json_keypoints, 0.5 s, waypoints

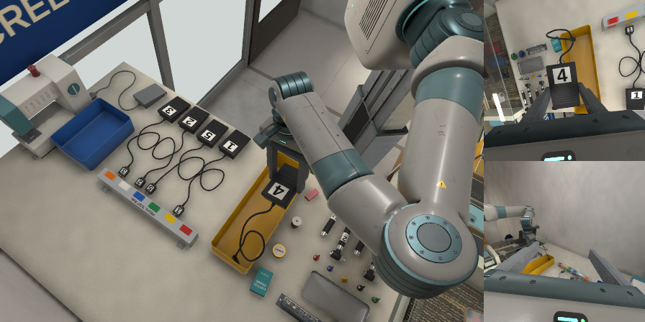R 659 -152 528, 3 99 -14, 99 -4 -14, 128. L 361 362 274, -10 27 -96, 70 -66 -26, 69. Camera 553 672 966, -11 -47 -87, -99 11 6
{"right": {"points": [655.6, -270.4, 544.2, 585.5, -148.2, 538.1, 731.9, -154.8, 517.7]}, "left": {"points": [373.2, 329.8, 389.2, 392.3, 332.5, 262.6, 329.6, 391.6, 285.9]}}

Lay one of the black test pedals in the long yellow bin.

{"right": {"points": [655.7, -272.2, 543.7, 585.6, -150.1, 537.7, 732.0, -156.7, 517.4]}, "left": {"points": [331.2, 240.3, 281.8, 343.8, 240.7, 156.0, 288.2, 293.9, 175.7]}}
